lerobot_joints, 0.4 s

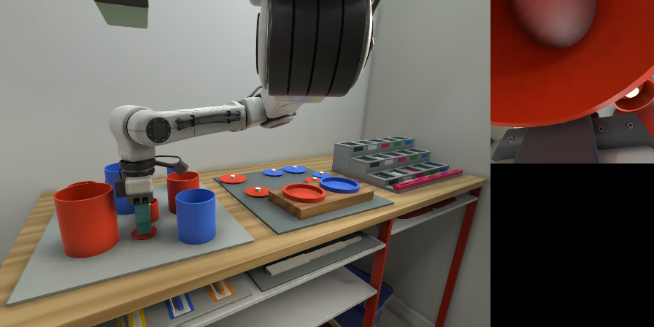R joints 27 78 -109 140 68 -87 26, 613 207 30, 0 0 -100, 100 0 0, 16. Torso joints 452. Base. Camera 58 180 316, 90 -34 -26, -35 -94 2
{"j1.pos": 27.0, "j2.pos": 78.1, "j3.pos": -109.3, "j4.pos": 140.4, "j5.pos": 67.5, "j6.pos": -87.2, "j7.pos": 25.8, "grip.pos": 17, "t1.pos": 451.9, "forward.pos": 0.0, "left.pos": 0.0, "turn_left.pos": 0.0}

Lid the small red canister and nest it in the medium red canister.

{"j1.pos": 26.9, "j2.pos": 78.9, "j3.pos": -107.6, "j4.pos": 141.0, "j5.pos": 69.3, "j6.pos": -87.8, "j7.pos": 26.0, "grip.pos": 0, "t1.pos": 452.0, "forward.pos": 0.0, "left.pos": 0.0, "turn_left.pos": 0.0}
